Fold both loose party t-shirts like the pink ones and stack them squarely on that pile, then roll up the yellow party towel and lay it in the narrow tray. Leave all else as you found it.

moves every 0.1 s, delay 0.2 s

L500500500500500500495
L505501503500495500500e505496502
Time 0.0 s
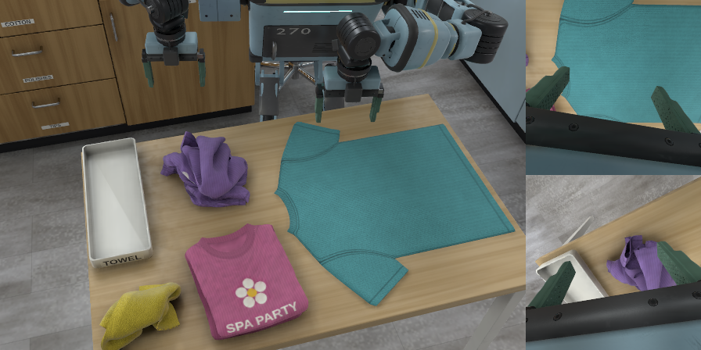C548 R450716517499600500600501503110e402648576 L548715486500600500600500504110e617677513

L512503506500488500495e515491506
L516504509500484500500e520490508
L517504510500483500495
L517504510500483500500
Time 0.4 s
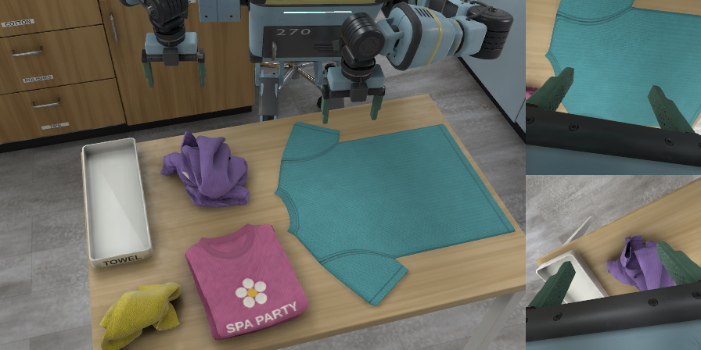C548 R450716517499600500600501503110e402648576 L552716488500600500598500519100e623675515

L517504509501483500494
L517504509501483500500
L517505510500483500495
L517505510500483500500
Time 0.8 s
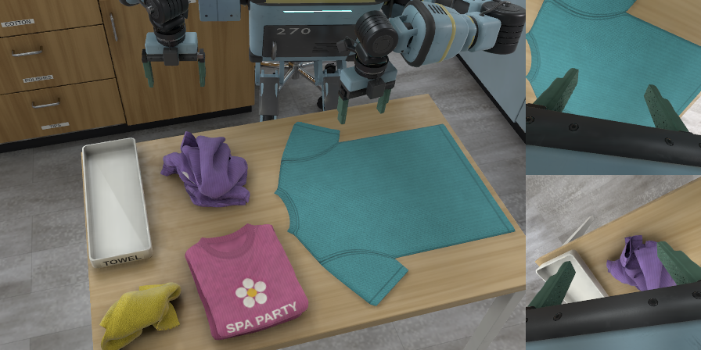C548 R450716517499600500600501503110e402648576 L558717492500600500592500540089e629675517

L517504509500483500495
L518504509500483500500
L518504509500483500495
L517504509500483500500
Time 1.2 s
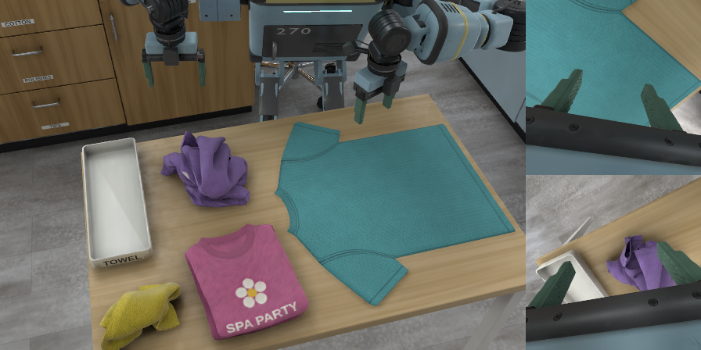C548 R450716517499600500600501503110e402648576 L567720497500600500576500565079e639676522

L517504509500483500495
L517504509501483500500
L517504510501483500494e515498512
L517504510500483500500
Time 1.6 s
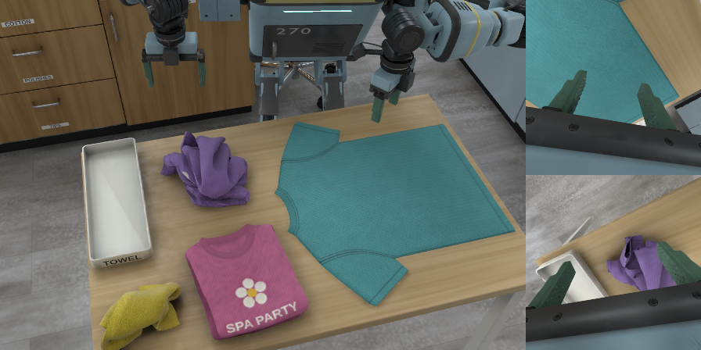C548 R450716517499600500600501503110e402648576 L573721500500600500559500581069e644677525

L517504510500483500495
L517504509500483500500
L517504509500483500495
L517504509500484500500
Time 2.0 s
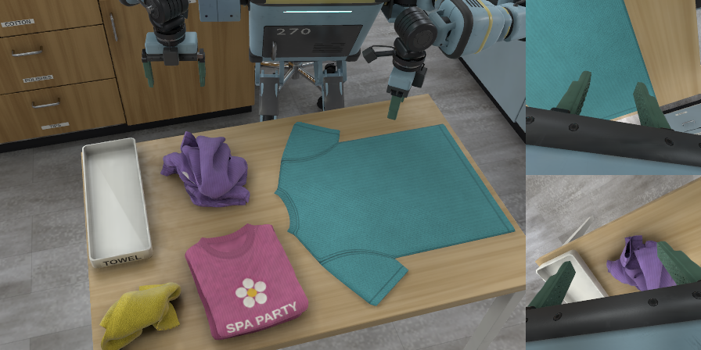C548 R450716517499600500600501503110e402648576 L581723504500600500536500593058e652677531

L517504509501484500495
L517504509501483500500
L517504510500483499500
L513503507500487499500
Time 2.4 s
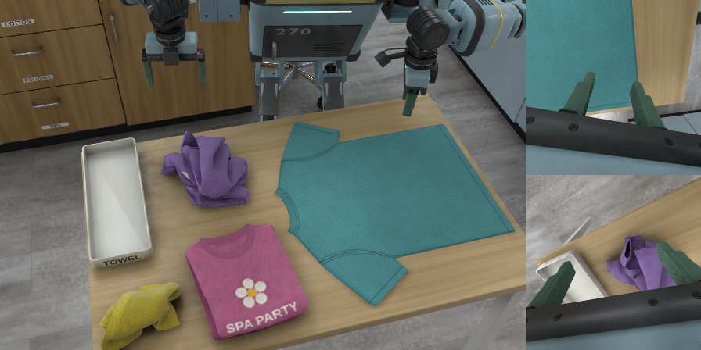C548 R450716517499600500600501503110e402648576 L588725508499600500512500599048e658678537

hold
hold
hold
hold
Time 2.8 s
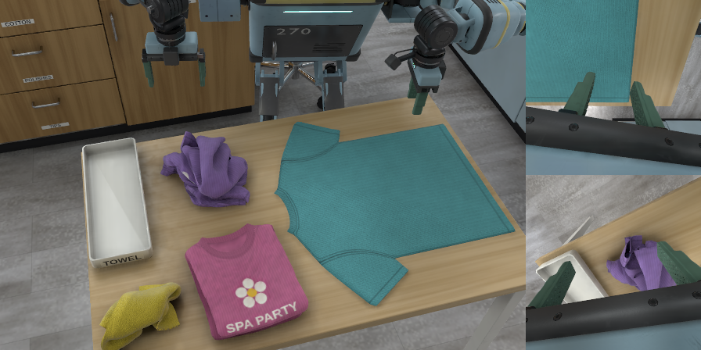C548 R450716517499600500600501503110e402648576 L592726511500600500497500600048e662679542

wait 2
R498500500500500499500
R497501501500500498500
R496502502499501497500
R495502503499501497500
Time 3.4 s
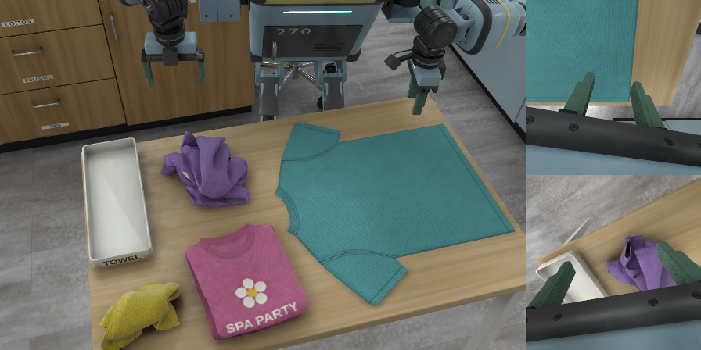C548 R449716517501600500600499503110e401650577 L592726511500600500497500600048e662679541

R495503503499500496500 L500500501
R495504503500500495500e491516508
R496506503500500494500e490519509
R498507503499499493500
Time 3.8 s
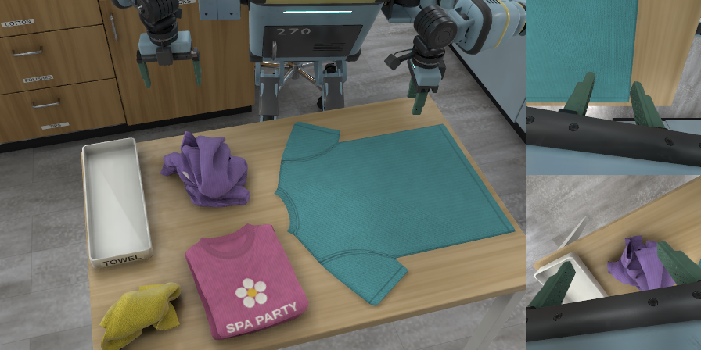C548 R447718519507600499600493502110e396657581 L592726511500600500497500600048e662679542

R500508503499497492500
R503509502499496492500
R506510501499495491500e490535501
R511511500499494491500e490540497
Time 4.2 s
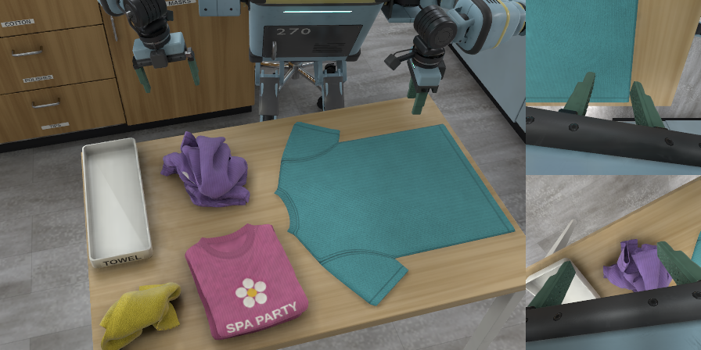C548 R447721520519598498598481506110e392668584 L592726511500600500497500600048e662679542

R515511499499492490500e493543491
R519511499499490491500e496542486
R524510497498488491500e498540482
R529508497497486492500e502536476
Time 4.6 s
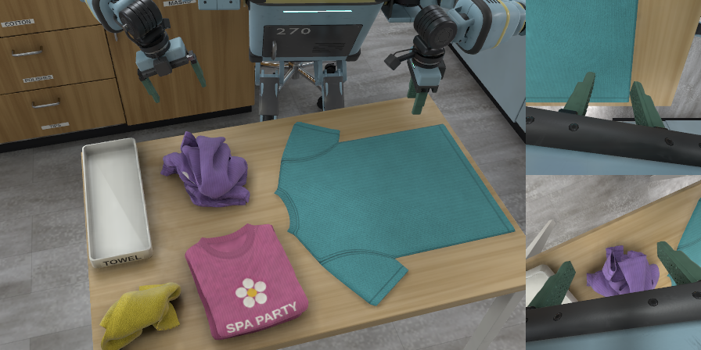C548 R453726520533594499593468518110e389687580 L592726511500600500497500600048e662679542

R532506497497484492500e505534473
R537504497496481493500e509533466
R538503497496480495500e513527461
R538501498496480497500e516520459
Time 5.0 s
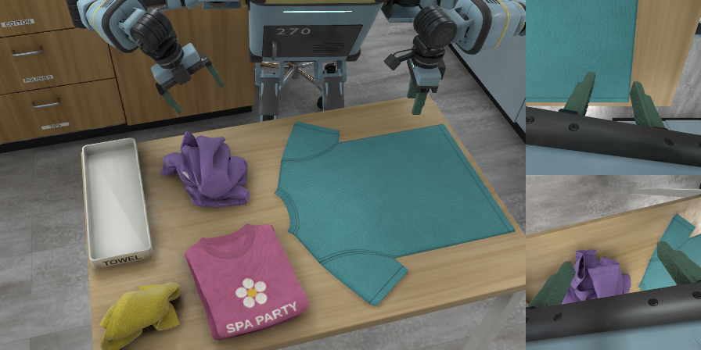C548 R467729518544590505581458540110e391702568 L592726511500600500497500600048e662679542

R538499500495479498500e520515457
R538497502494478500500e522509456
R537496503494478502500e523502456
R535496504493478503500e525496458
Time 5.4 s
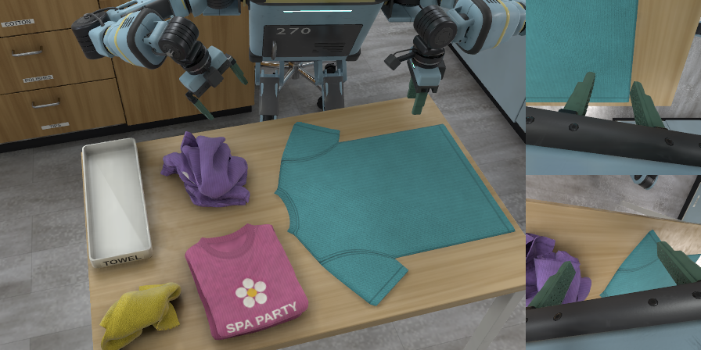C548 R481729518544589511566460564110e397708555 L592726511500600500497500600048e662679542

R532496505493479504500e526492461
R528496506493480505500e528488464
R524497507492480507500e528484467
R521498507492481508500e528481470
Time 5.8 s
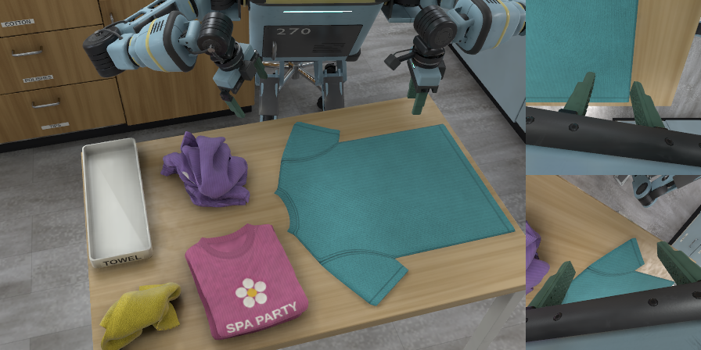C548 R496727520534593515543470585110e408707536 L592726511500600500497500600048e662679541

R518498506492483508500e528479474
R515498505493485508500e526480478
R512499504493486508500e524479482
R510499503494488508500e522479485
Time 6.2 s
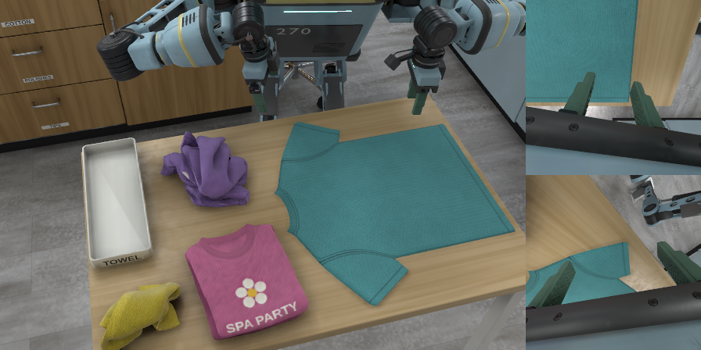C548 R505726523519598511520485597110e421699523 L592726511500600500497500600048e662679541

R508499503494490507500e519482488
R506500502495492506500e516484491 Le501497501
R504500502496493505500e513486494
R502500501497495504500e509490496
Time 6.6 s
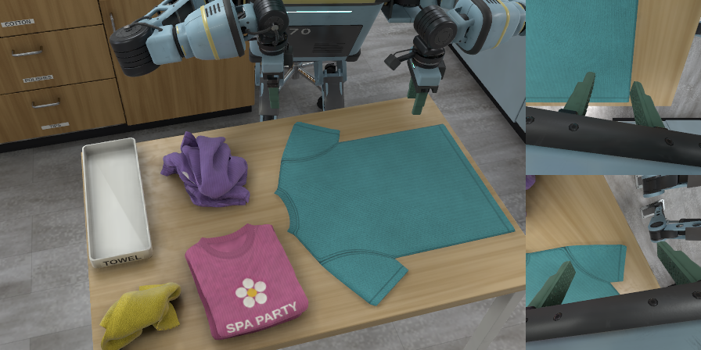C548 R510726524505600503503496600110e432688515 L592726511500600500497500600048e662679542

R501500501498496503500
R501500500499498502500
hold
hold
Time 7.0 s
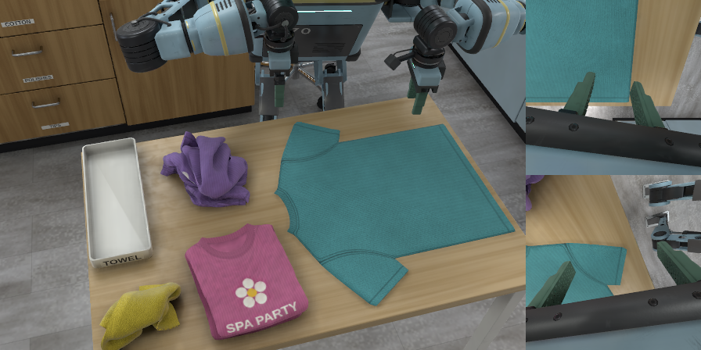C548 R510726524500600500497500600110e435686514 L592726511500600500497500600048e662678542

hold
B500500506
B500500521
B500500539
B500500552
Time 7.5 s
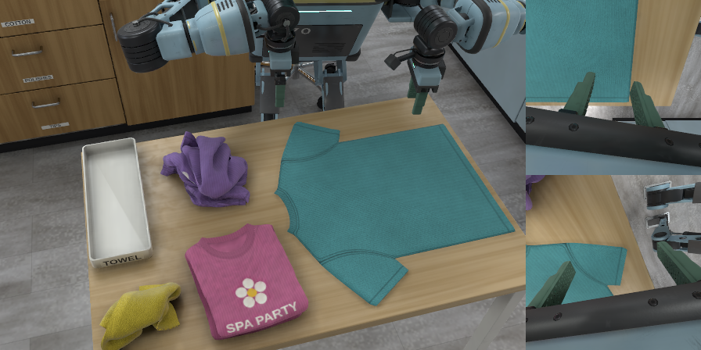C548 R511726524500600500496500600110e436685513 L593726511500600500496500600048e663678542

B500500555
B500500550
B500500537
B500500519
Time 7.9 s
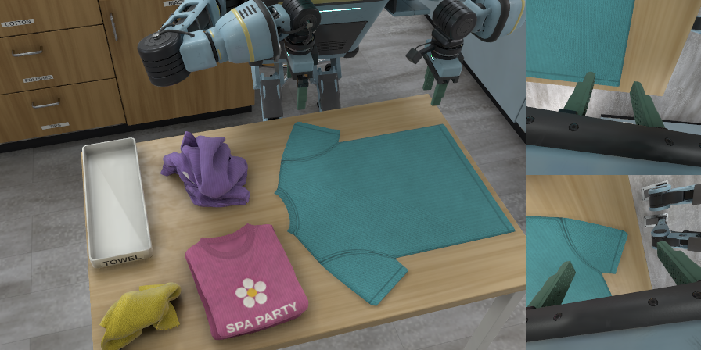C548 R525726522500600500480500598110e455685497 L608726522500600500481500598048e673678566

hold
hold
hold
hold
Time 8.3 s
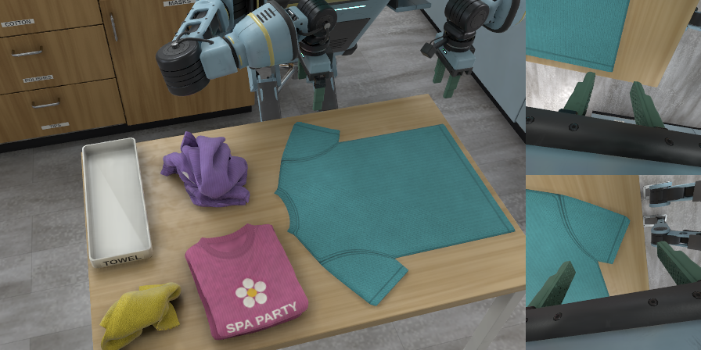C548 R530726521500600500475500597110e459685494 L613726526500600500476500597048e674678571

R500511502500500500488 L500512500
R500523504500500500476 L500523499
R500528505 L501528499
R501527505500500500487 L501527499500500500497
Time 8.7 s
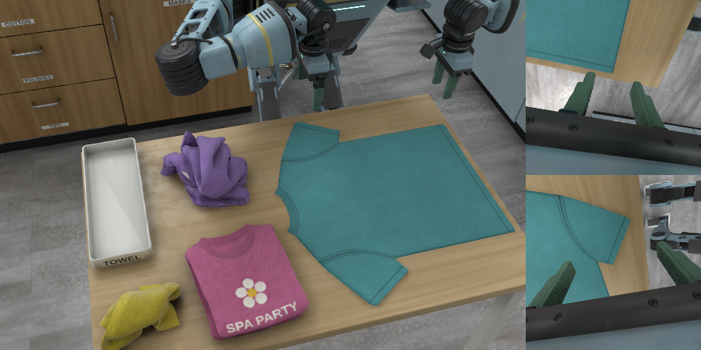C548 R529729522500600500476500597095e459688494 L612729526500600500476500597048e674681570

R501527506 L501527499
R500527505500500500488 L501527499
R500526505 L501527499e501510500
R500526505500500499488 L501527499e502509501
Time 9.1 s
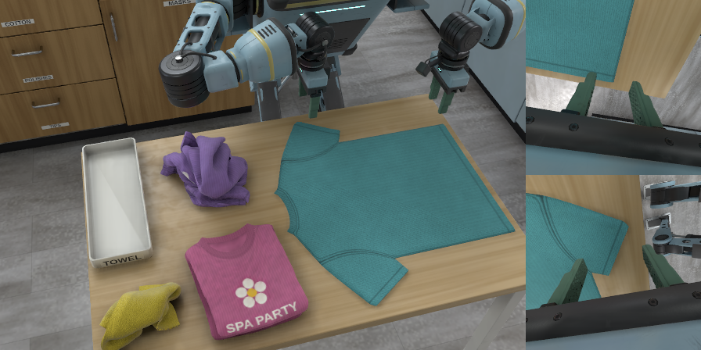C548 R530741524500600500476500597068e459696494 L613741525500600501476500597045e675687570

R500527505 L501527499e500510499
R500525504 L500525499
R501515503 L500515499499500501500
R500505501
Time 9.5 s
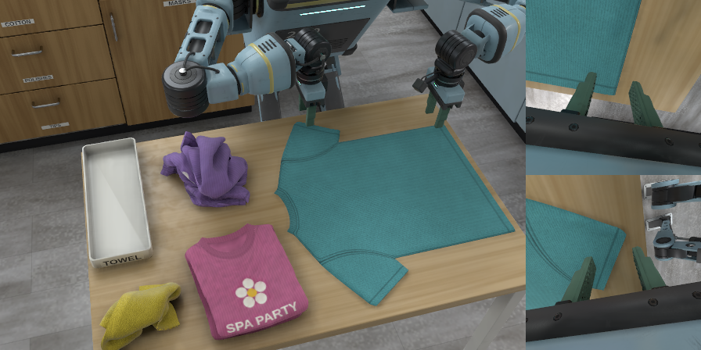C548 R529752526500600500476500597050e459702495 L613752525500600501476500597045e675690570

hold
L500500500
L500501500
R500502499 L500503500
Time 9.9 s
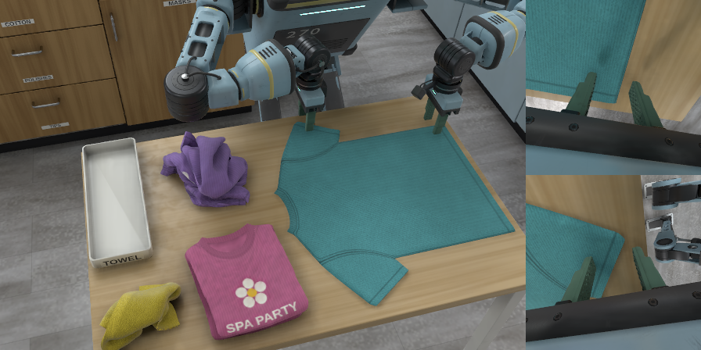C548 R530756527500600500476500597050e459704495 L613756525500600500476500597045e675692570

R499505499 L500504500
R499506499 L500505500
R499505499 L500506500
R499505498 L500506500
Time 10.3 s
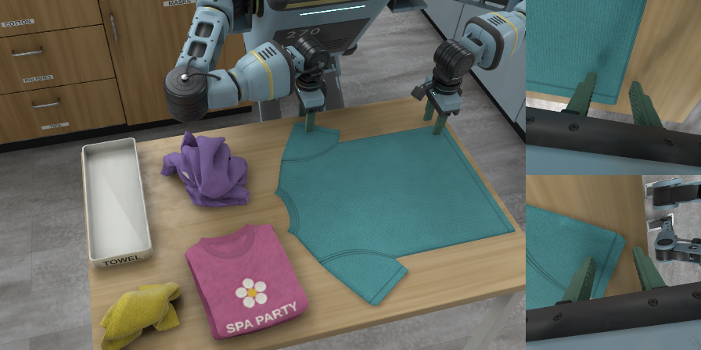C548 R529757526500600500476500597050e459705495 L613757525500600500476500597045e675692570

R499505498 L500505500
R499504499 L500503500
hold
hold
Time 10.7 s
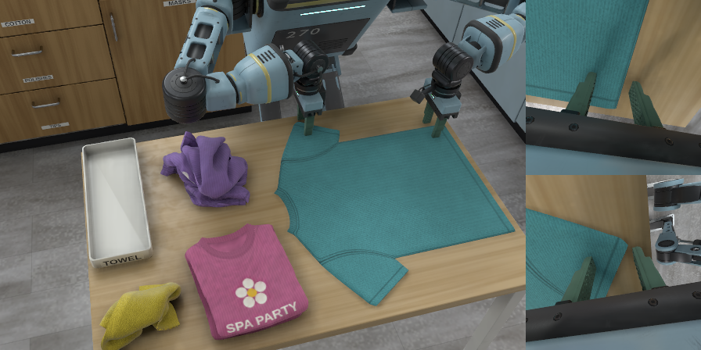C548 R529759526500600500476500597050e458706496 L613759525500600500476500597045e675693570

L500502500
R500502500500500500493 L500502500500500500493
L500502500
R500502499501500501486 L500502499501500500489
R500502499 L500502498
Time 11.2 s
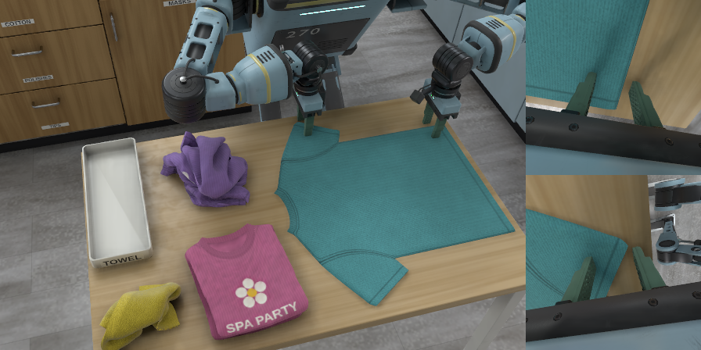C548 R529759526501600499476501597044e458706496 L613759524500600499476501597038e675694570

R500502498501500500490 L501502498501500500490
R501502496500501500490 L501502497
R501502496500501500495 L501502496500500500496
R501502496 L501502495
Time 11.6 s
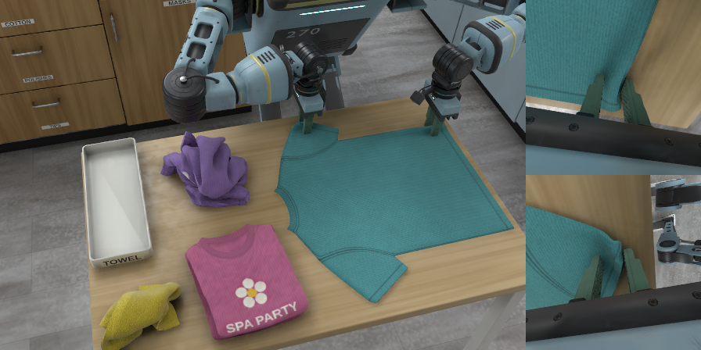C548 R529759525500600500476501597025e458706496 L613759524500600500476500597022e675694569

R501502496501500500492 L501502495500500500493
R501502495 L501502496
R501502495501500500495 L501502496501500500496
R501502495e500496500 L501502496
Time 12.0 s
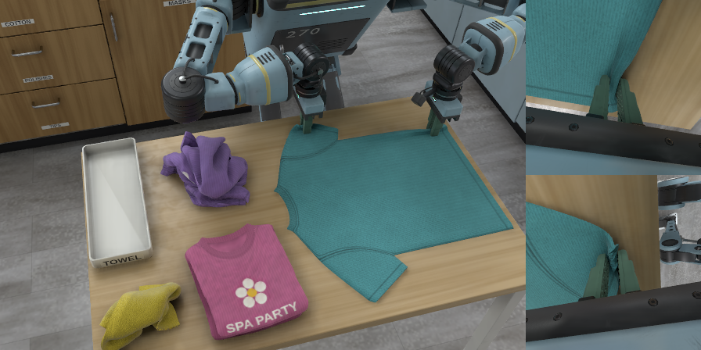C548 R530759523500600500476500597012e457706496 L614759522500600499476501597011e674694569

R501502496500500501495 L501502496
hold
R500502498500500500500
L501502499500500500495
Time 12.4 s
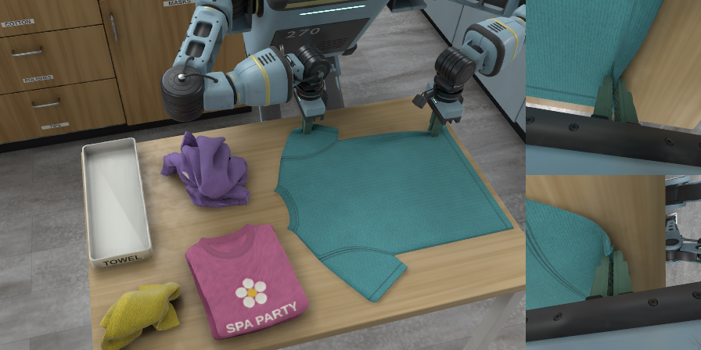C548 R530759521500600500476500597003e457705496 L614759521500600500476500597005e674694568

hold
hold
hold
hold
hold
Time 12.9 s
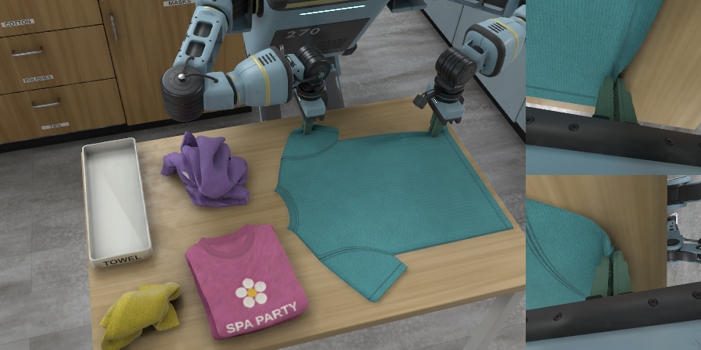C548 R530759521500600500476500597003e457705496 L614759520500600500476500597003e674694568

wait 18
R501496497 L500499499501500500500
R501488495501500501500 L501496498502500500500
R501484494 L501494497502500500500
R502483493502500500500 L501493497502500501500
R502482491502500500500 L500493497503500501500
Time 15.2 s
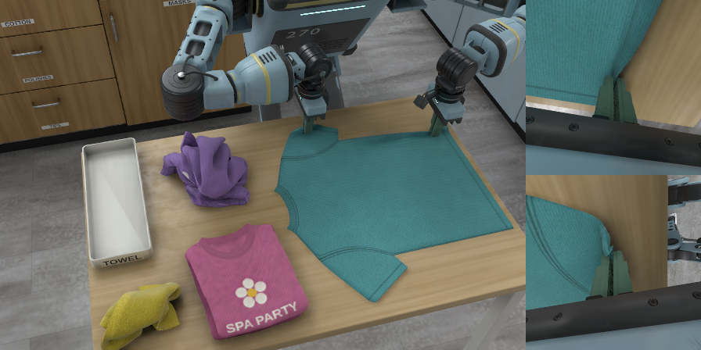C548 R530755519499600501476499597003e457702495 L614758520500600502476498597003e674693567

R503481489502500501500 L501493496503500501500
R503480486502500501500 L501493495503500501500
R504480484502500500500 L501493494504500501500
R505481482502500500500 L501494493504500500500
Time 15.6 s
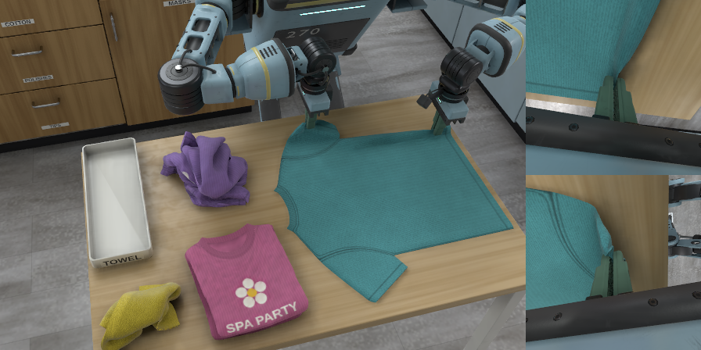C548 R531748515499600504476496597003e457699495 L615755518498600506476494597003e673692566

R505481479502500501500 L502494493504500500500
R506483477502500501500 L502494492504500501500
R507484475502500501500 L502494491504500501500
R507487473502500501500 L503495490504500501500e494495491
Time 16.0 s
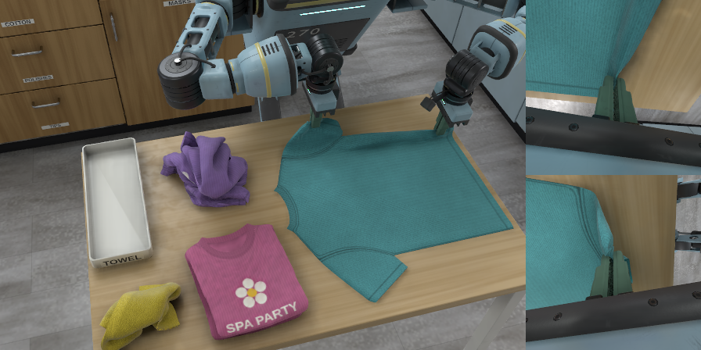C548 R533739507498600507476493597003e458695494 L615752515497599512476488596003e671691563

R507489471502500500500e509493498 L503496490504500501500
R508492470502500500500e510494498 L503497489504500501500
R508495470503500501500e513495498 L502498489504500501500
R508499469 L502499489504500501500
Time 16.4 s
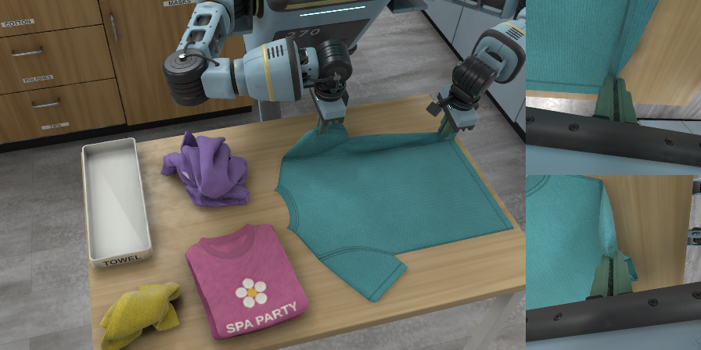C548 R536734495498599511476489596003e461692494 L616750511495598518476481595003e669690560

R508502469502500500500 L503501489504500501500
R507506469502500500500 L503502490505500501500
R507508470502500501500 L503502490505500501500
R507511472502500501500 L503503490504500501500
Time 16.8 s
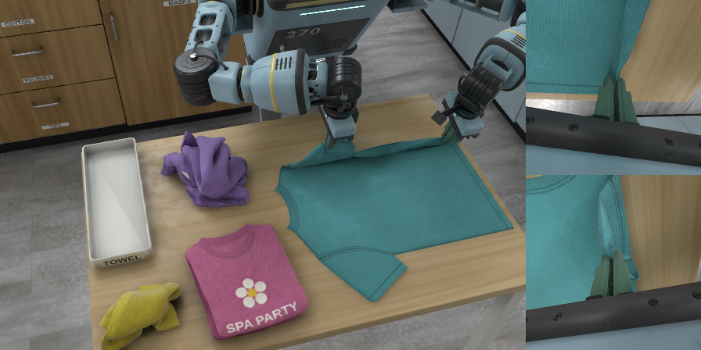C548 R540733482497599515476485596003e467691493 L618750506494597524477475594003e666690556

R507514474502500501500 L502503490504500501500
R506516477502500501500 L502504491504500501500
R505517479502500500500 L502505492504500501500
R505518481501500500500 L502506494503500501500
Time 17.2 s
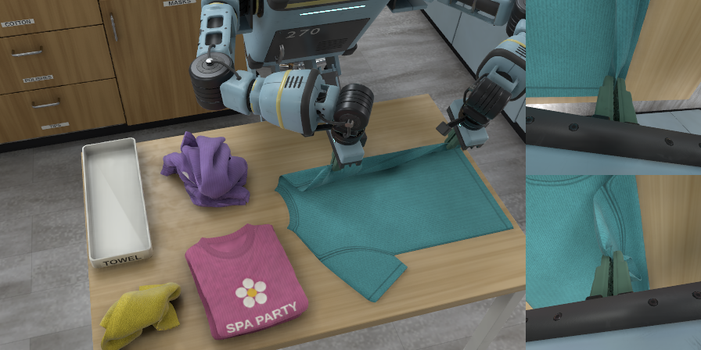C548 R543739470495598519476480595003e475693492 L619751502492595531477468592003e663691552

R504518483501500500500 L501505494503500501500
R504518486502500501500 L501505495503500500500
R503518488 L501505496503500500500
R503518490501500500500e513505501 L501506497503500501500
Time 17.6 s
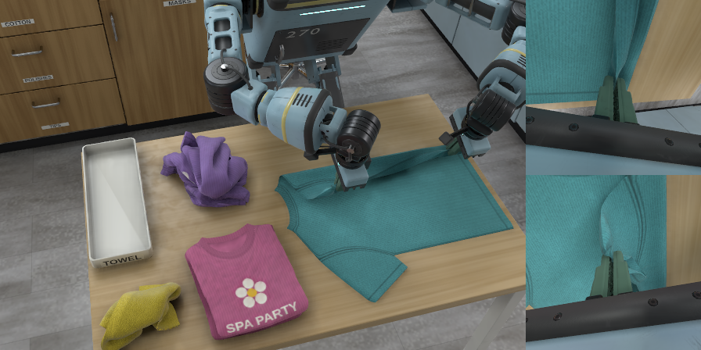C548 R545747461494597522477477594003e484697493 L619754499491593536478463590003e659693547

R502516491501500500500e512502501 L501505497503500501500
R502514493502500500500e512504502 L501504498503500500500
R501512496 L500503498502500500500
R500507498 L500502499
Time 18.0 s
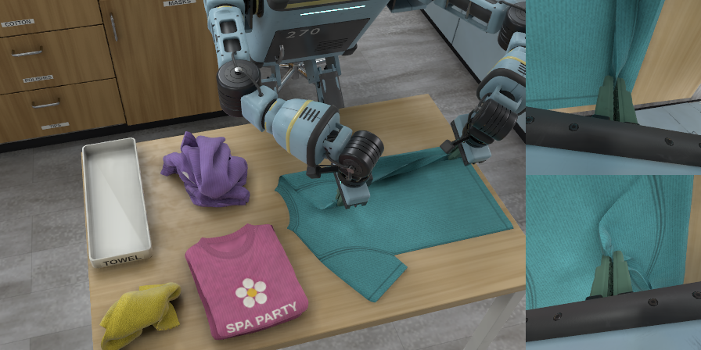C548 R546755457494597525476475594003e490699493 L620756498490591540478459588003e657695545

R500502499 L500501500
hold
hold
hold
hold
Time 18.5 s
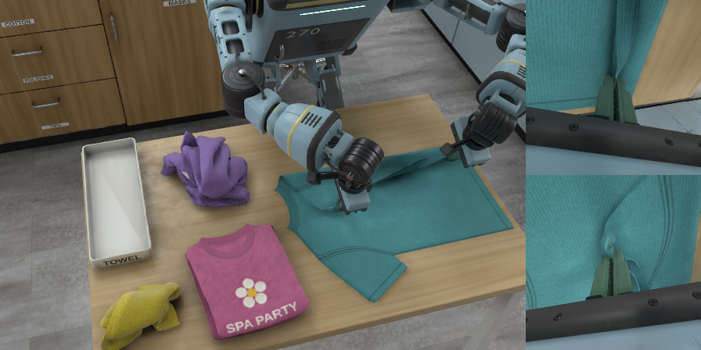C548 R546756457494597525476475594003e491700494 L620756497490591541478458588003e656695545

hold
R500500499496500500510 L500500498495500499510
R501500497493500499514 L501499497490500498514
R501499496492500498500 L501498496488500497500
R501498495491500497509 L501499495487500497509
R502498494491500497500 L501499494487500497500
